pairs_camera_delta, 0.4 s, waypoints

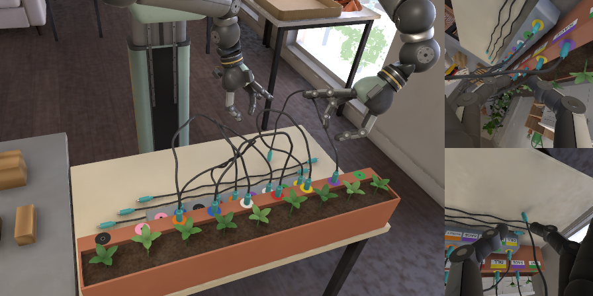R 65 -100 1020, 25 85 46, 69 -49 54, 28, tips 0 -23 145, 23 98 133, 0 22 146, -23 99 133. L 263 -44 825, -67 67 32, 62 74 -24, 22, tips 0 21 145, 23 -103 129, 0 -19 146, -23 -102 129. Base. Camera 711, 7 -76 -64

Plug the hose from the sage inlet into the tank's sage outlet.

R: position x=+31 y=-1 z=+23 rotation rx=+0.0 ry=+0.1 rz=-0.2 grip=-1 thumb thumb_x=+0 thumb_y=+0 thumb_z=+0 index index_x=+0 index_y=+4 index_z=-4 middle middle_x=+0 middle_y=+0 middle_z=+0 ring ring_x=+0 ring_y=+4 ring_z=-4 | L: position x=+0 y=-1 z=-1 rotation rx=+0.1 ry=+0.0 rz=+0.0 grip=+1 thumb thumb_x=+0 thumb_y=+0 thumb_z=+0 index index_x=+0 index_y=-2 index_z=-2 middle middle_x=+0 middle_y=-1 middle_z=+0 ring ring_x=+0 ring_y=+0 ring_z=-1 | base forward=+0 left=+0 turn_left=+0.0
